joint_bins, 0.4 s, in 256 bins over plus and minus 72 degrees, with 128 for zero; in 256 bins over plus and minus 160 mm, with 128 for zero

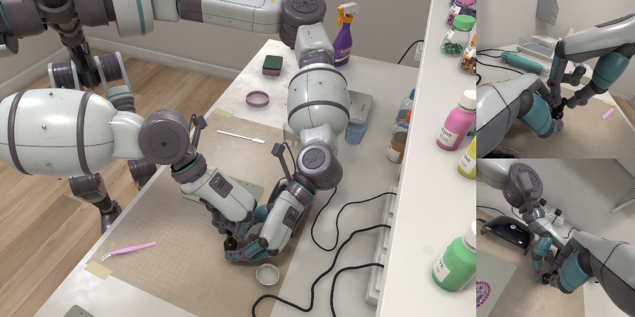R joints 130 10 -98 85 -109 55 -137, 799 242 77, -2 -2 -100, 77 64 -2, 1, tips 20 42 153, 25 71 154, 9 54 81. L joints -60 120 77 84 151 -40 -18, 802 247 22, -29 -70 -65, -93 38 1, 12, tips 21 -35 153, 24 -78 155, 9 -56 79. Torso joints 277. Camera 1212 105 700, -67 25 -69, 35 94 0

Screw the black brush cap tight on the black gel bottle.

131 119 125 127 114 160 190 1 129 129 128 128 128 128 128 128 128 128 128 128 128 128 128 128 0 128 128 128 128 128 128 128 128 128 128
